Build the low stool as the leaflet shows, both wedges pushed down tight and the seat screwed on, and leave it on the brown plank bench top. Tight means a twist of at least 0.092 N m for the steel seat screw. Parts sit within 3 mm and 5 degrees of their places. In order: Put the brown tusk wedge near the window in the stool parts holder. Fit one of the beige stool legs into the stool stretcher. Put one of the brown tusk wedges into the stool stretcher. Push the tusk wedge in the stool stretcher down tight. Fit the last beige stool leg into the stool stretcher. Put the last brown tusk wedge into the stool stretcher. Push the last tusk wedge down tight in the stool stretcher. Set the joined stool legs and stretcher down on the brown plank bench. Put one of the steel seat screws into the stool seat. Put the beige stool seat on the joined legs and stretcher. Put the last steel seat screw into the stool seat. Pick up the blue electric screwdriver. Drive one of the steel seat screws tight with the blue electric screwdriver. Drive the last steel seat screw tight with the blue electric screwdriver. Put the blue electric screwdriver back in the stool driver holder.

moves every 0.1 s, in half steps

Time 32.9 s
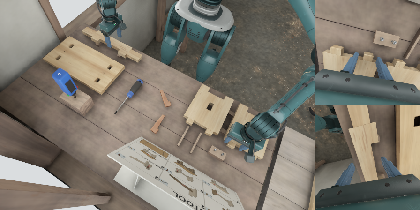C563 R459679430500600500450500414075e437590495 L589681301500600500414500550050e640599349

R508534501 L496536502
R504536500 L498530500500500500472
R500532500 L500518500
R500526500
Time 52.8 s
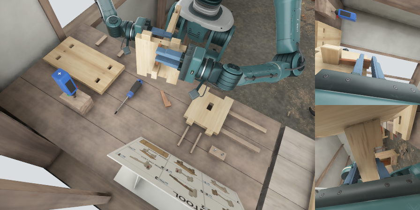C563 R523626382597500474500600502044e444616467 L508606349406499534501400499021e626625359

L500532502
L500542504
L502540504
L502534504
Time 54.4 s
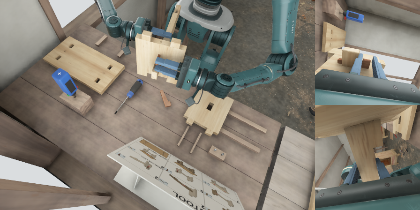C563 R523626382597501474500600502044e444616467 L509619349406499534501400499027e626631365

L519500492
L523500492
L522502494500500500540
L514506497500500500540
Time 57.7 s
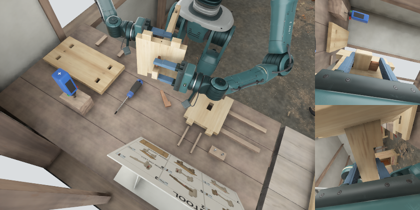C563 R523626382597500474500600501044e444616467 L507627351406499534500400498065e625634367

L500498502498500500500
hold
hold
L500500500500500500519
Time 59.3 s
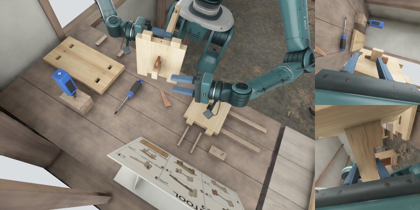C563 R523626382597500474500600502044e444616467 L525637342410529533474404512050e638624363

L528546477483502463500
L528544477483502465500
L530544477483502465500
L530544479483502463500
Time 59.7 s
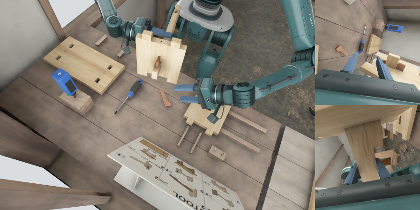C563 R523626382597500474500600502044e444616467 L530645338420552530453415523050e639617358

L530544477483502463500
L530542477483504463500
L532542477483504463500
L530542477483504463500
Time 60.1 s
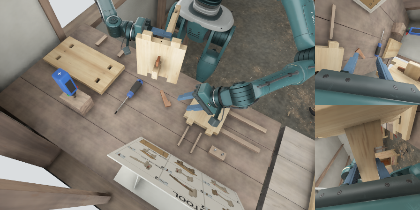C563 R523626382597500474500600502044e444616467 L537656332440577522431436535050e637612354

L530542479485504463500
L530542479485504465500
L530542479485504463500
L528542481485504463500
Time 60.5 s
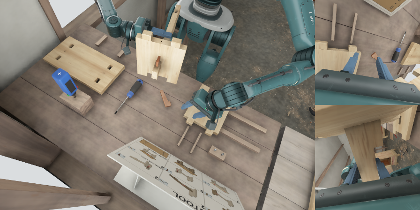C563 R523626382597500474500600502044e444616467 L544665328463592514419460543050e633610351

L525544484485504463500
L521546488485504463500
L515546493485504465500
L512544495487504467500
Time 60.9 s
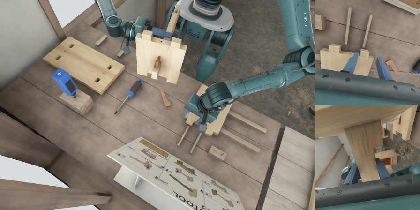C563 R523626382597500474500600502044e444616467 L548675325487599505413487548050e625611349

L508536497489504473500
L504524498492504481500
L504512500495502488500
hold
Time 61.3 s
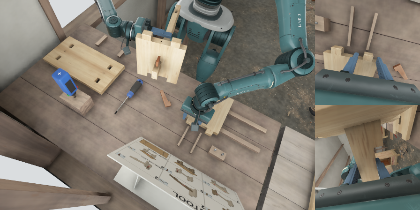C563 R523626382597500474500600502044e444616467 L549679325500600500414500550050e618612348

hold
hold
L496514502e498500500
L494528505500502502500e494504503
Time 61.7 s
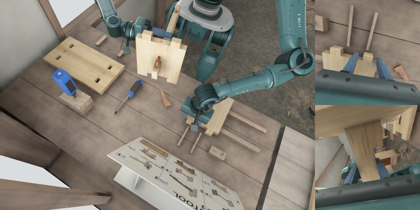C563 R523626382597500474500600502044e444616467 L548680325500600500414500550050e618612348

L496532502
L500526502
L500516500
hold
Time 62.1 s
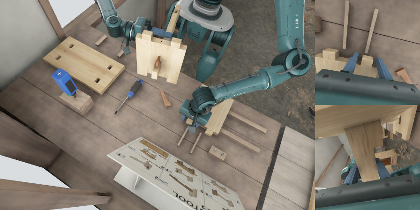C563 R523626382597500474500600502044e444616467 L548685325499600500414499551050e617613349

hold
L500500502500500500472
hold
hold
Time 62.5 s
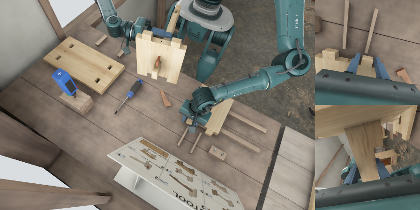C563 R523626382597500474500600502044e444616467 L548686325499600500414500551035e617614349

hold
hold
L500500500
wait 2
R497500492496508500500e505512512 L503476506
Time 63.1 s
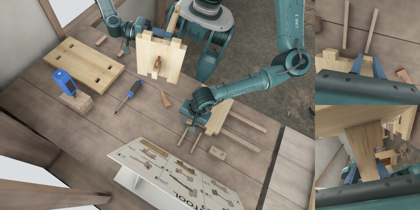C563 R523626382597500474500600502044e444616467 L548686325500600500414500551028e617614349

R493504485496518500500e512524523 L507450513
R488508479498528500500e515528533 L512424519
R484510473498534500500e515524535 L515414527
R481512470498536500500e517524533 L519412532
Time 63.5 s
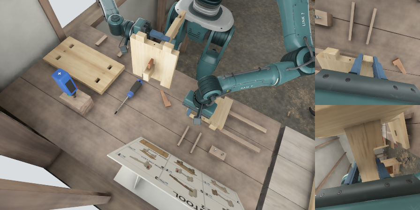C563 R520628378590500456500600501044e447621473 L550672329499600499414500551028e622609347

R479512468496538500500e521528532 L524416540
R481512468496538500500e521526528 L528420548
R479512468498538500500e518520522 L531426555
R479510470498536502500 L536434561
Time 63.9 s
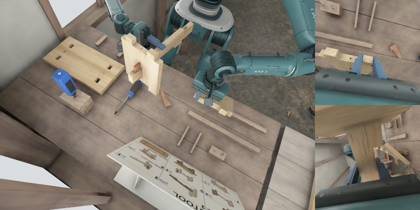C563 R516631371574500433501600501044e451626478 L556656338499600499414500551028e630603347

R479510470498538502500 L538442567
R479510472498538502500 L541452571
R479512472498536502500 L543458574
R477512472496536502500 L547464578
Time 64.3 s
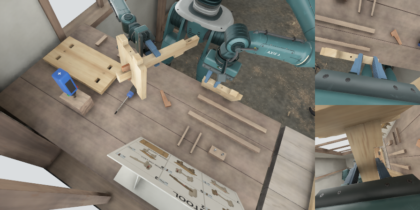C563 R511634364553501415500600501044e454629480 L564645353499600499414500551028e639600349

R477512472496538502500 L545464574
R477512472498538502500 L533442555
R477510472498538502500 L517412529502500496490e493460485
R476512474498538502500 L497396494497500490500e463434467
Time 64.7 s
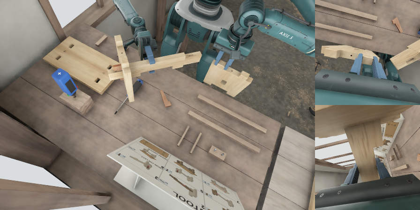C563 R506637358526500404501600500044e459635479 L571633364500600499414500551028e643594349

R476512476498536502500e543536486 L481394468493500485500e442416461
R476512476500536502500e549536483 L473394450488500481500e435404466
R476510476500538502500e554534481 L471398446488500481500e438396476
R478512478500538502500e558534477 L471412444486492483500e445398487
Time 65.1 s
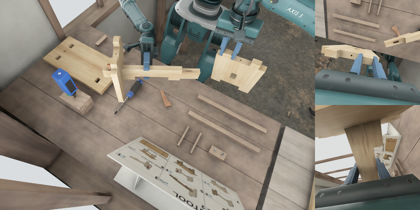C563 R501640352499500400501600500044e469642476 L567613355513599493415514550028e630575342

R478512476498538502500e560532472 L468426441484482483500e449402497
R478512478498536502500e562530470 L471454442483472490500e458420504
R476510478500536502500e561526466 L473476448483466493500e467436507
R478510480500536502500e559520462 L476490452484464495500e469446509
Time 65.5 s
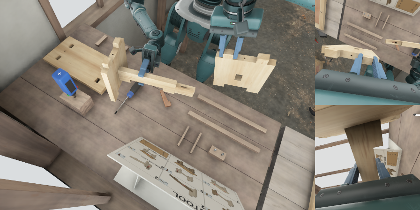C563 R496643347471500404501600500044e483649470 L560602344522596486409526532028e622559342

R480510482500534504500 L476490454484464495500e467444511
R485508485500528504500 L474490456484464497500e463446513
R489504491500520502500 L476488458484464497500e459448516
R496500496 L476488456484462497500e455456514
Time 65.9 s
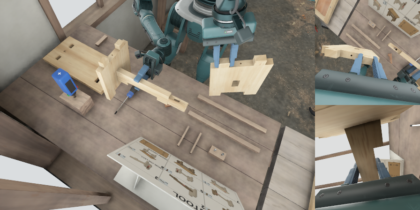C563 R492645344451500413501600500044e493651463 L555601334528594483404529504028e614548345

R498498500 L476488456484464497500e455474510
R498498500500500502500 L474492458484464497500e454490504
R500498500 L476494458484464499500e456498502
L478504460484464501500e462504501
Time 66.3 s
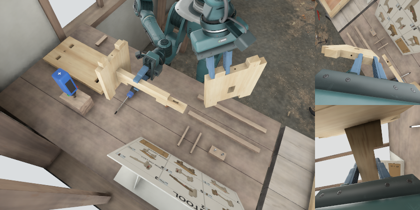C563 R492646344450500413501600500044e493651462 L550600325534592481408528475028e605544346

L481516466484464503500e468510499
L481528472484464505500e470514497
L484534473487464507500e476516496
L484540475487464507500
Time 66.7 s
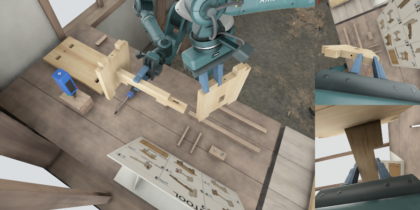C563 R492646344450500413501600500044e493651462 L545605318534592480417520448028e599547345

L484540473486464505500
L484540475486464505500
L486540475487464507500
L486538477487466507500
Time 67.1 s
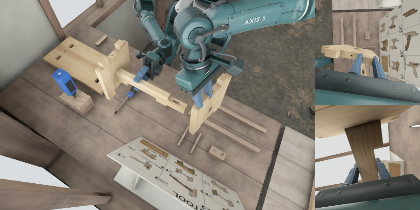C563 R492646344450500413501600500044e493651462 L542615312535592480433509426028e594553344

L486536477488468505500
L488528483490474503500
L491520489492482503500
L495506494496490502500
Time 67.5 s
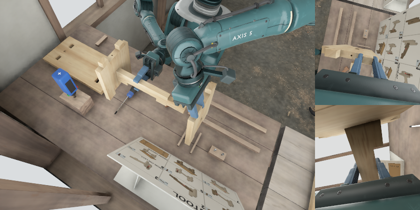C563 R492646344450500413501600500044e493651462 L539622308535591479448500414028e590557344

L500500498
hold
hold
L489498513502500498500
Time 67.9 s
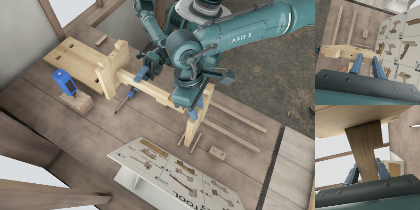C563 R492646344450500413501600500044e493651462 L539622307535592480450500413028e589558344

L478500524504500500500
L472502527506500499500e479502508
L478502522e479498508
L487502515502500500500
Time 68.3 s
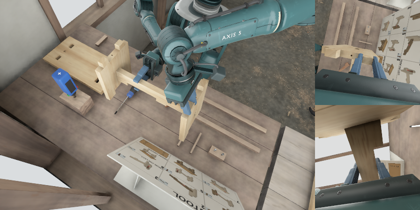C563 R492646344450500413501600500044e493651462 L535623311535592482450502413028e585558345

hold
L500496502
hold
hold
hold
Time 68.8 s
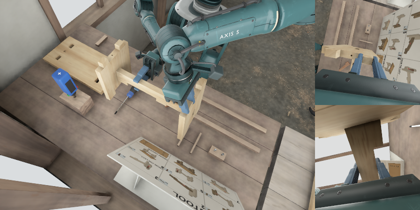C563 R492646344450500413501600500044e493651462 L534623313534592482450502413028e585558345

hold
L500496502
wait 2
L495496507500500496500
L489496511495500492500
L487498511495500492500
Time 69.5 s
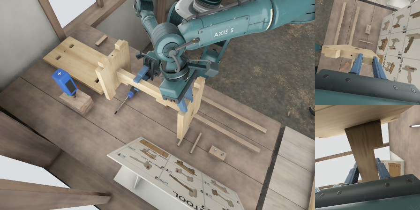C563 R492646344450500413501600500044e493651462 L532623314537591480450501413028e583558346

L489498509
L494500505502498500500
L498502504502500502500
L502502502507500509500
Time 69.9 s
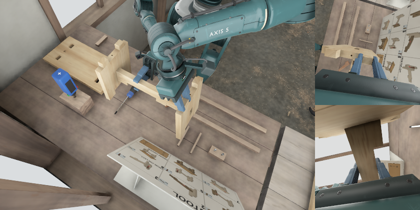C563 R492646344451500413501600500044e493651462 L531624314537591480450501413028e581558346

L508500499509500515500
L512498495512498519500
L514498495511500515500
L500498502509500509500
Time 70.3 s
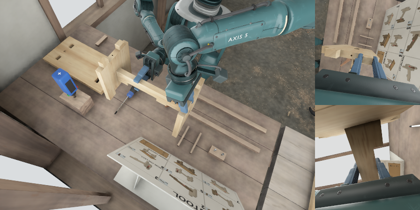C563 R492646344451500413501600500044e493651462 L533624313525596487450502413028e589559344

L487496509504500504500
L473496516
L470496521
L468498521
